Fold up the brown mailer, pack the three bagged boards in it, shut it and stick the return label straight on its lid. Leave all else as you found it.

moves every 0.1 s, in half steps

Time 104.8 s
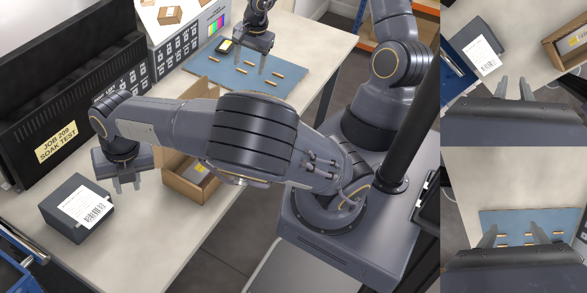C547 R522693516496600502412495548070e593599528 L453682391494599509595503531026e509587339

R471510623499496497500
R470510625499496497500
R471510623501496498500
R472508620501496498500
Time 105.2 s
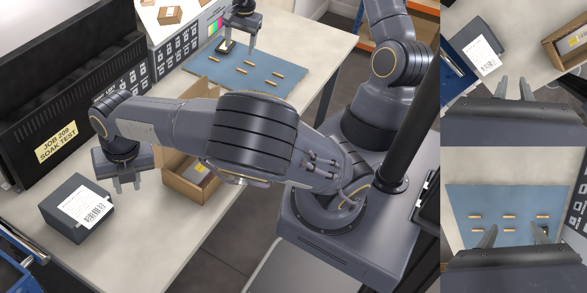C547 R517695539498600501411498546070e591609534 L453682391494599509595503531026e509587339

R471508623501496498500
R470508621501496498500
R472508613
R484504569501498498500
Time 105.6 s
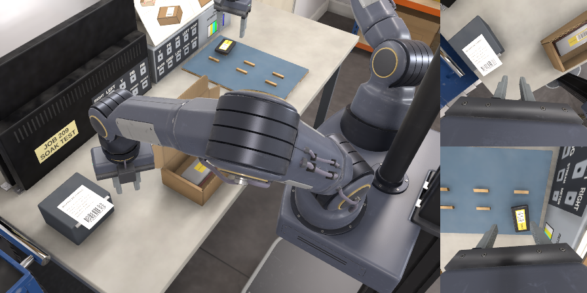C547 R510698569500600500410500544070e581623537 L453682391494599509595503531026e509587339

R494500523
hold
hold
hold
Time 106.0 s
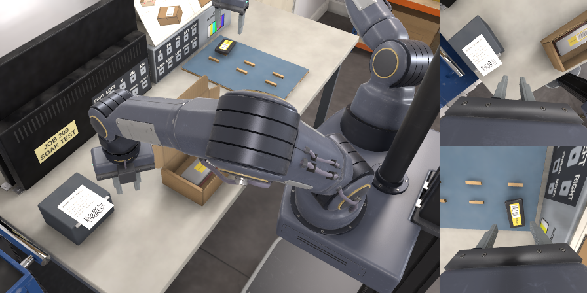C547 R510698572500600500410500543070e579625537 L453682391494599509595503531026e509587339

hold
hold
R501498498
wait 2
R499524497494496504500
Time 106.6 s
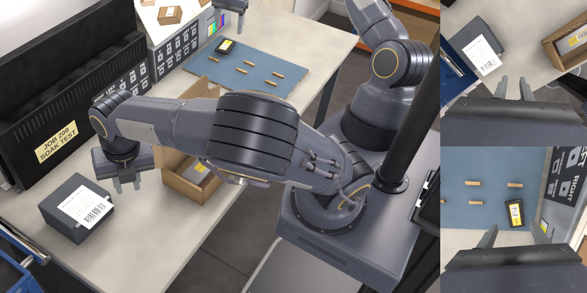C547 R509698572500600500410500543070e578625537 L453682391494599509595503531026e509587339

R494550498489494507500
R494560500485492505500
R492558499487492506500
R496552499492494504500
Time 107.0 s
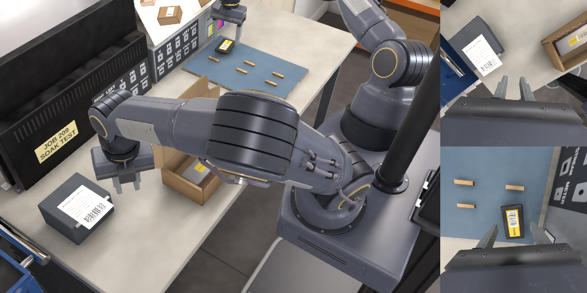C547 R507711572496599490407500537070e576635539 L453682391494599509595503531026e509587339

R501544498
R503524499
R502508501
hold
R501498498500500500497
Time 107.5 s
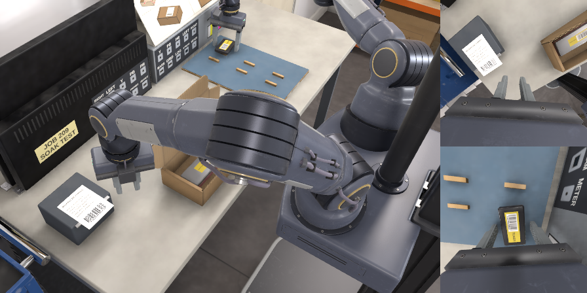C547 R507716572496599490407500537070e575639539 L453682391494599509595503531026e509587339

hold
R503498499
hold
R503498499499500502497
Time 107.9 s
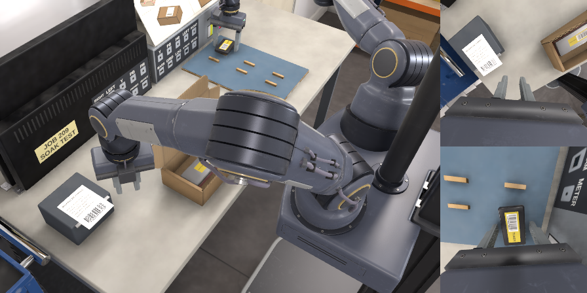C547 R507716572496599490407500537067e575639539 L453682391494599509595503531026e509587339

hold
R503498499500500500497
hold
R501498498500500500497
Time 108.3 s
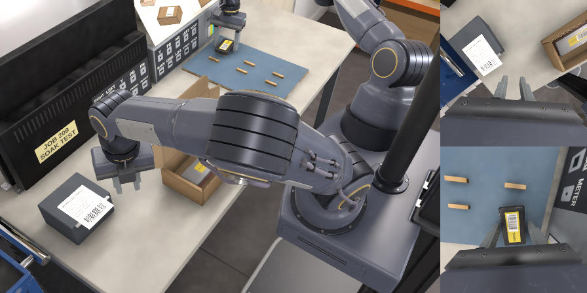C547 R507716572496599489407500537058e576639539 L453682391494599509595503531026e509587339

hold
R503498499500500500497
hold
R502500501500500500497
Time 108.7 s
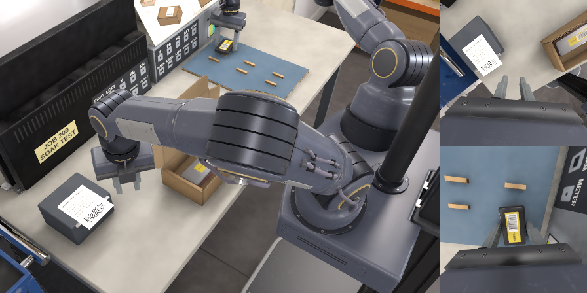C547 R507716572496599489407500537052e576639539 L453682391494599509595503531026e509587339

hold
R501498498502500501497
hold
R503498499500500500497
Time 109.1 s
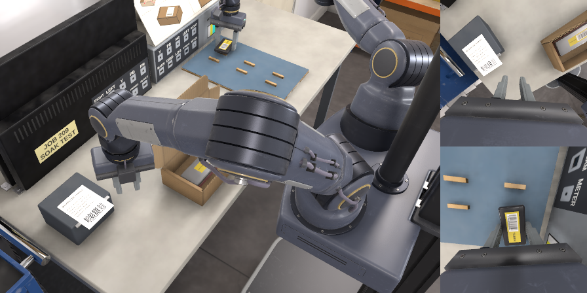C547 R507716572495599490407499537050e576639539 L453682391494599509595503531026e509587339

hold
hold
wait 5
R504496501
hold
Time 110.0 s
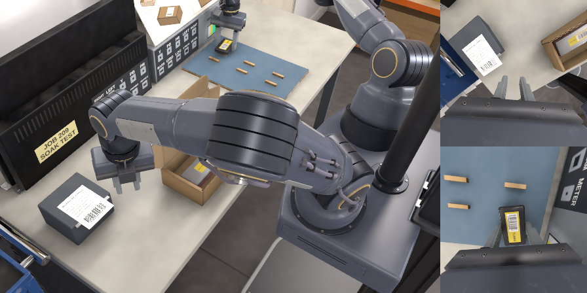C547 R507716572496599489407500537049e576639539 L453682391494599509595503531026e509587339

R503498499
hold
R502472494
R503426491
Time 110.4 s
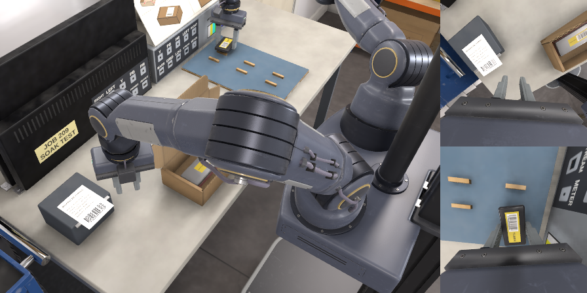C547 R507712571496599489407500537049e576638539 L453682391494599509595503531026e509587339

R505408463502502501500
R510430425504504501500
R514462397504506501500
R514482384504508501500
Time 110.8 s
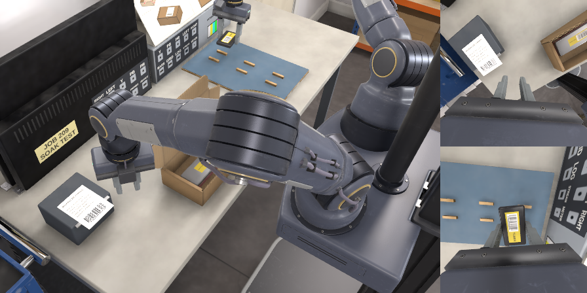C547 R509699555494600493408498540049e585623539 L454682391494599509595503531026e509587339

R513490379504506501500
R514492378504506501500
R513490379503506503500
R513490379501506503500
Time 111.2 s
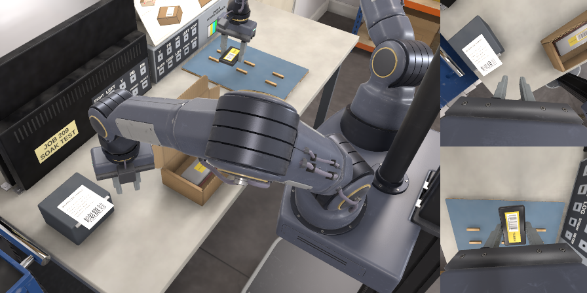C547 R511698532493600496410495544049e589611535 L453682391494599509595503531026e509587339

R515492382502506501500
R515492382504506501500
R515490382504506501500
R513490379504506501500
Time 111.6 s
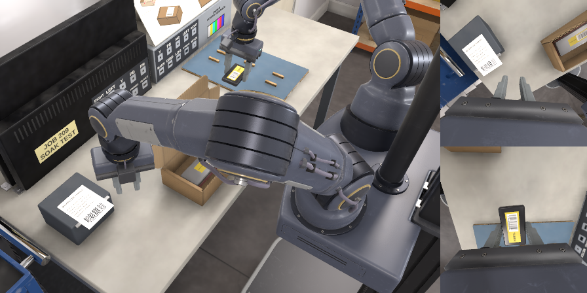C547 R514696507492600499412493547049e586602529 L453682391494599509595503531026e509587339

R515490382504506501500
R514492384504506501500
R508492384504508501500
R497494384504506501500
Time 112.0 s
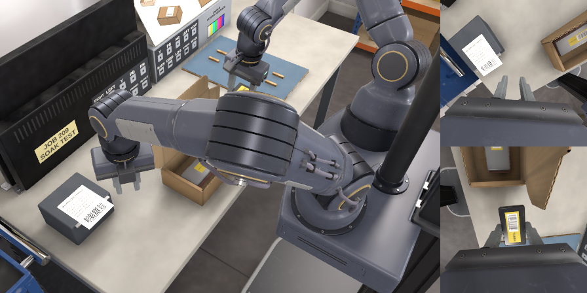C547 R516694478490599504415490552049e576596520 L453682391494599509595503531026e509587339

R482496383502506501500
R465500390502506501500
R450504395501504503500
R443506397501504503500
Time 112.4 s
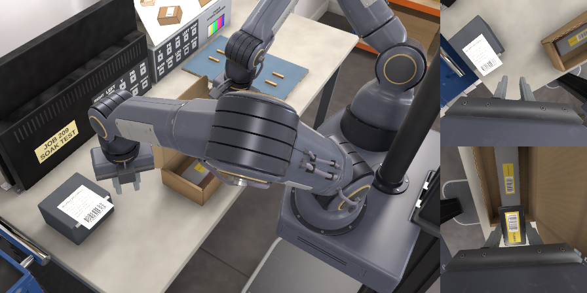C547 R508695457490599506417489554049e557598506 L453682391494599509595503531026e509587339

R437506403
R431510407
R446512432
R475506468
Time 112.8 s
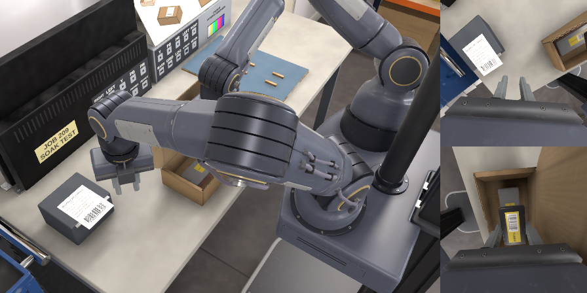C547 R494698437490599507418488555049e542605491 L453682390494599509595503531026e509587339

hold
hold
hold
hold
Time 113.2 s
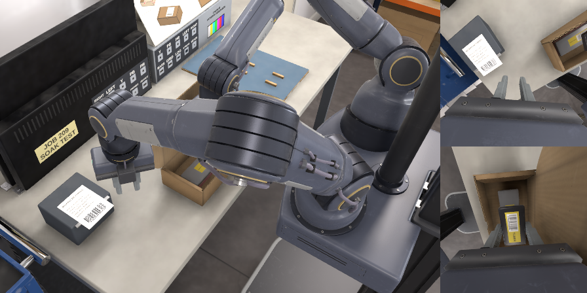C547 R494697437490599506418488555049e542605490 L453682391494599509595503531026e509587339

R501518503502500501500
R503540503
R504552501
R502548501
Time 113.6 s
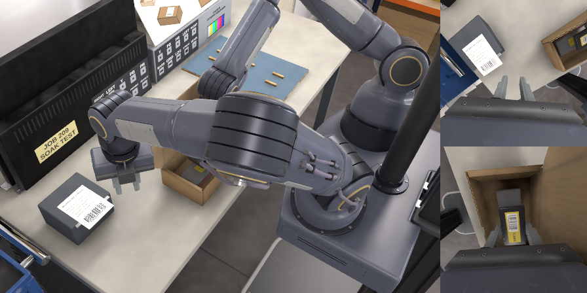C547 R494706437490599507418487555049e539608489 L453682390494599509595503531026e509587339

R502540501
R502528501500500500509
R504514501
R504504501
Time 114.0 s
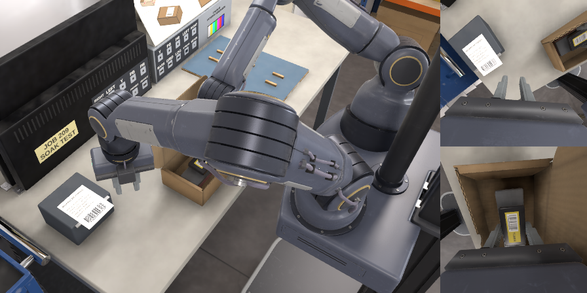C547 R494711437490599507418488555051e537612489 L453682390494599509595503531026e509587339

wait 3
R502498501
hold
hold
R502458501
